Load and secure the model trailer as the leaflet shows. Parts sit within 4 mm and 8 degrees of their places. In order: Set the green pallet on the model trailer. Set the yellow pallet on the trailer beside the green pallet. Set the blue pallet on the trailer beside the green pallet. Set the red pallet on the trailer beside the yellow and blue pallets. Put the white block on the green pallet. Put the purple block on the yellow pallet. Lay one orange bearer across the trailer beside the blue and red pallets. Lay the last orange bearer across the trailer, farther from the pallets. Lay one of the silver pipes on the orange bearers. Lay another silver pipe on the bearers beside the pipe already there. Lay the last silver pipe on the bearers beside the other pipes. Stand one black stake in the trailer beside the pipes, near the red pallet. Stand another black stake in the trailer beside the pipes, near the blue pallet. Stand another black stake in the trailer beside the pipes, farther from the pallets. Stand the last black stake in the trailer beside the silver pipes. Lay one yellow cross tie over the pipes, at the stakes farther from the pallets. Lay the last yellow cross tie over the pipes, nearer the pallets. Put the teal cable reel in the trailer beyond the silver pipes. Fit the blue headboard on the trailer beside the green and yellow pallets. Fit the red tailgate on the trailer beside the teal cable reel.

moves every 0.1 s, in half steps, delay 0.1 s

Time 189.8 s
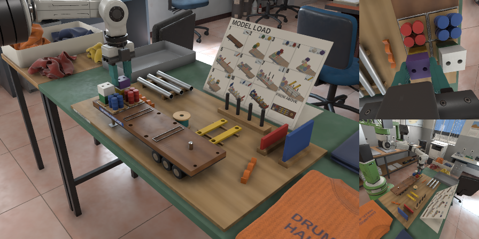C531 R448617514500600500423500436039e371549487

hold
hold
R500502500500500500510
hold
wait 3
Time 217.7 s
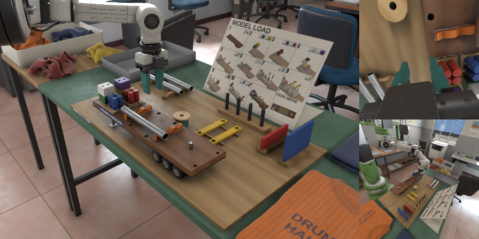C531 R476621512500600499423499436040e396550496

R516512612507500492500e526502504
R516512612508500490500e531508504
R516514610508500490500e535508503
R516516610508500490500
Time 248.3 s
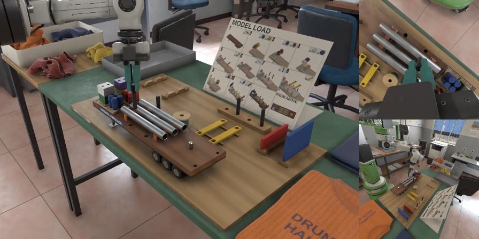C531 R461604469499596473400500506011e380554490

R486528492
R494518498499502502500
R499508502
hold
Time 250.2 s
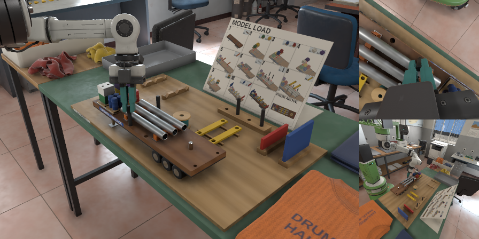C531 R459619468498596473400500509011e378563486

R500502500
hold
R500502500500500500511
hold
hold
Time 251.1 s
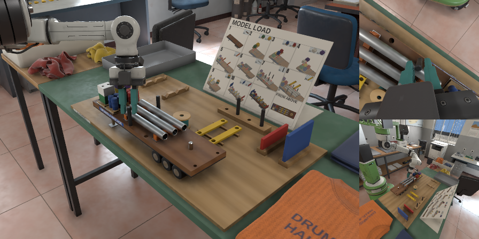C531 R459619468498596472400500509022e378562487

R500468500e501476509
R504464500502500501500
R521464506506494500500
R543470515509488499508
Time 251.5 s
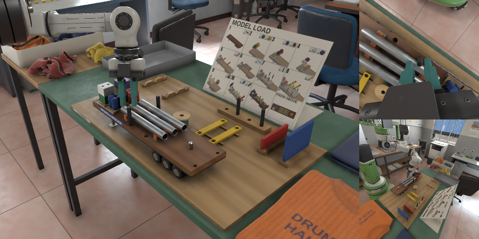C531 R461612469498597474400500507022e380558489

R569482527513480499500
R588496533515476500500
R598504535517476500500
R600510536518476503500e601486523
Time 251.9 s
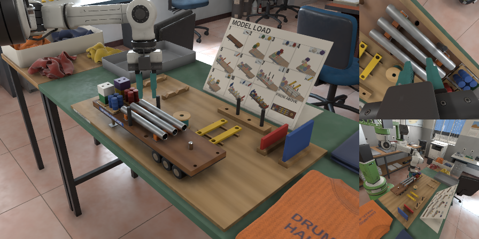C531 R479610475501599485400500492030e396556494

R599512537518476503500e598484518
R597514537518474503500e601486510
R597512537518474503500e597488504
R597512537518476503500e602488498
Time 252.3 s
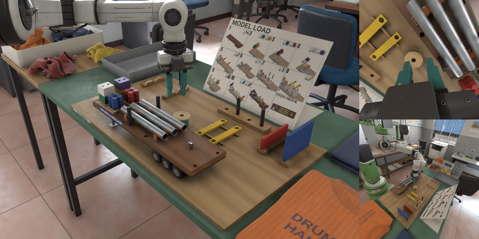C531 R500613483500600497404499473030e418552497

R597512537517476505500e607486491
R597512537517474505500
R597512537519474507500
R595514538519476507500
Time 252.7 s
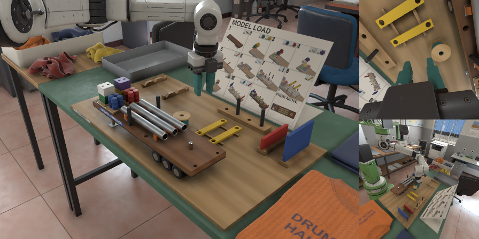C531 R520615491495599509410499456030e441550493

R594514535517476507500
R589514536516476509500
R578516531514480508500
R563518525510484506500
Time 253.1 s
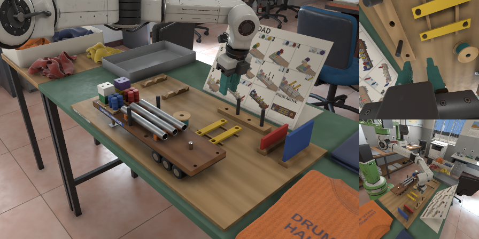C531 R539619498486597518419499442030e466549482

R542520519509488504500
R524520510507492503500
R509512506
hold
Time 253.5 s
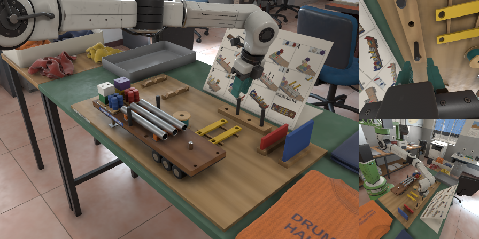C531 R546622500482596521423500436030e476550474

R499500502
hold
hold
R500516500
R502532501500498500500
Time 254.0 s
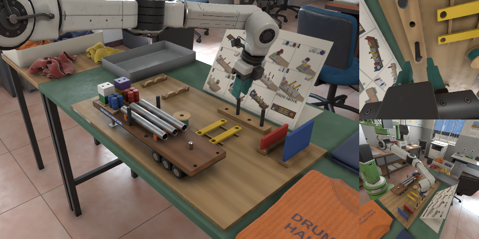C531 R546623501483596521423500436030e476550473

R502540501
R502534501
R500522500
hold
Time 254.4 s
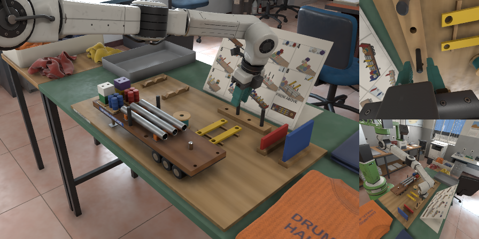C531 R546631501482596521423500436030e478554470

hold
R500498500500500500470
hold
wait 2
R498500499
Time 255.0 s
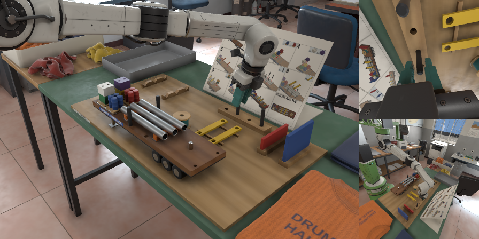C531 R546631501482596521423500436015e478554470

hold
R500498500
R500488500
R500476500
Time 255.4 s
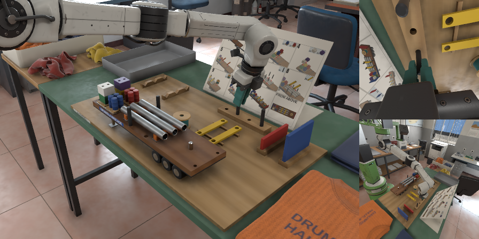C531 R546630501482596521423500436011e478554471

R500466500e496476511
R496458499
R480450490500492500500
R462446476500484500500
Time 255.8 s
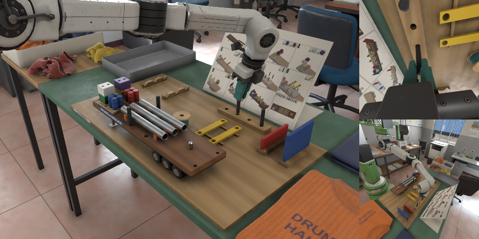C531 R545623500482596521424500435011e475549475

R440448461499478502500
R421456449499474502500
R411466443499474502500e420494550
R408472439497474501500e427496542
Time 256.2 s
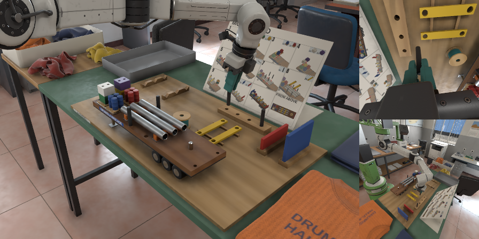C531 R532613492480596519435501424011e460546486

R408476439497472501500e430500535
R408480439499472502500e434484532
R408482439499472502500e441460528
R408482439497472501500e443464525
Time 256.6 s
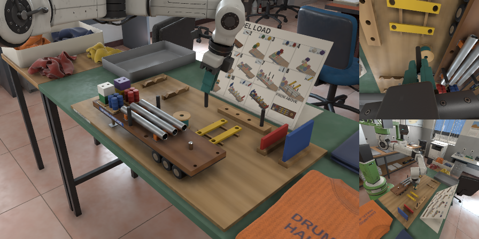C531 R512608479477596515451501413011e445542493

R408480439497472501500e440472521
R406482439497472501500e441474517
R407484437499472502500e445478514
R408488439499474502500e446494511
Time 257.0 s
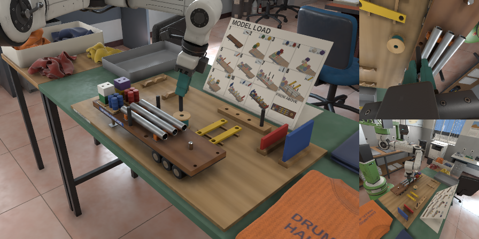C531 R493604466475596509470501405011e433536497

R415494442497476501500e448510507
R424502448497476501500e453518505
R445516461499480502500e466520504
R465524475499486502500e478522502
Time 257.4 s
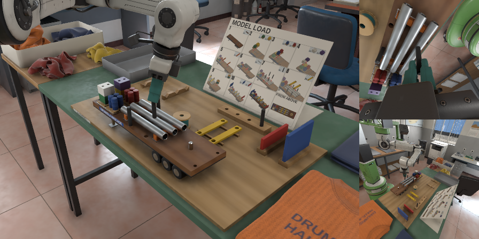C531 R476604455473596504487500401011e423539499

R484522487e489518500
R493516495e496508500
R498508499e500500500
R500502500e500502500
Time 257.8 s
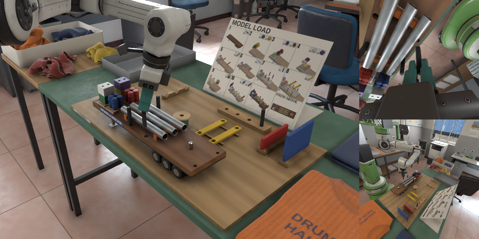C531 R472608453472596503491500400011e422541499

hold
hold
hold
R501514498
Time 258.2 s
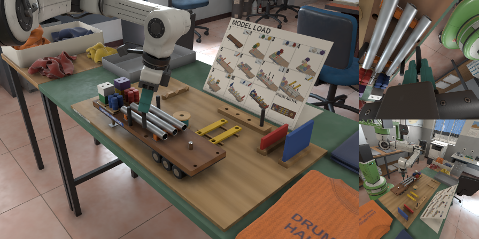C531 R472608453472596503491500400011e422541499

R503530499501500498500
R503532499
R500526500
R500520500
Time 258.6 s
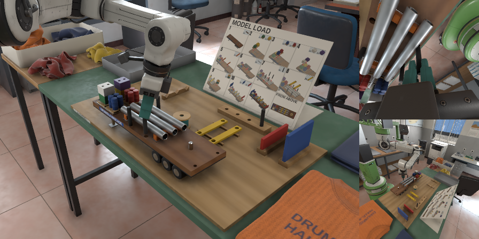C531 R472614453473596503491500400011e422545498

R500516500
R500520500
R500524500
hold
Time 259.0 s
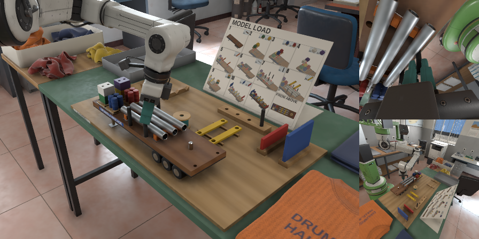C531 R472619453473596503491500400011e422548498

R500504500
hold
hold
R500500500500500500511
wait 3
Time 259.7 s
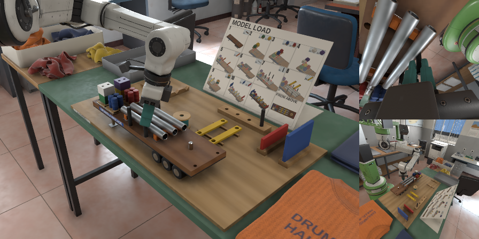C531 R473619453473596503491500400017e422548498

hold
hold
R498494499
R498484499
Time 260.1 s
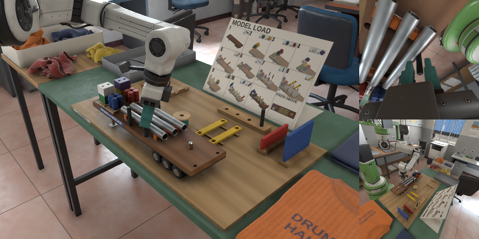C531 R472619453473596503491500400022e422548498

R500474500
R500466500
R512464503498496499500e506478502
R531466508499490497500e514478501
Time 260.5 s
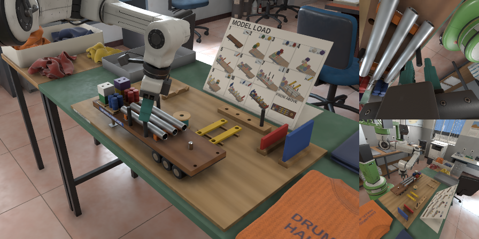C531 R473613453473596502492500400022e422544498

R558476517500484496508e526490500
R581490524501480492500e541500495
R596502530501476492500e551506492
R600508531499474491500e554508489
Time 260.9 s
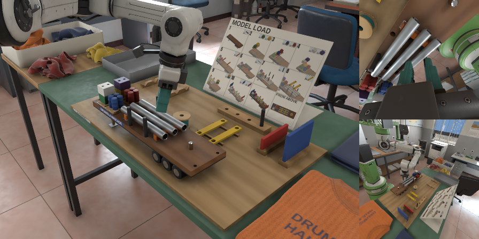C531 R489610458478597499506500400030e430543497

R600512531500474489500
R601514532502476490500
R602514530504476491500
R601514532504476491500
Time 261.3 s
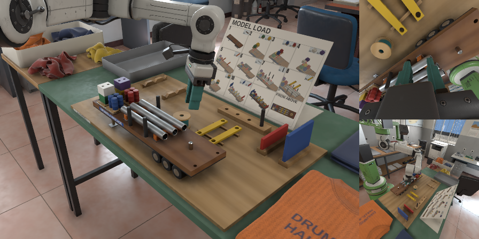C531 R511613464484599496524500403030e442546494

R601514534504476491500e562508475
R601516532504474491500e565502472
R601516532504474491500
R601514532506476491500
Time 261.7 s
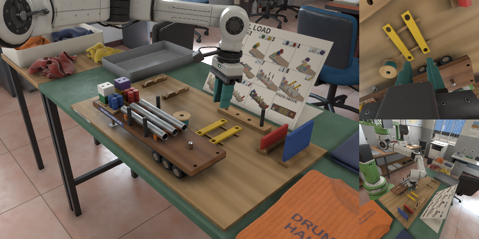C531 R532616471491599495542500409030e457548488

R599514533506476491500
R599516533506476490500
R589520531506478491500
R577520524505480493500
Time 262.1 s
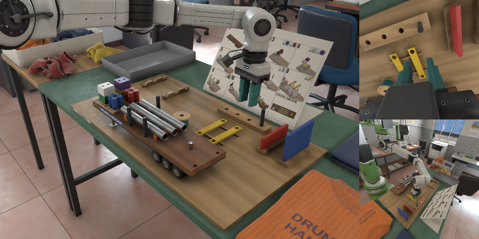C531 R553619478497600497557500418030e473549477

R557520519505484493500
R538520513504490495500
R520518508503494497500
hold
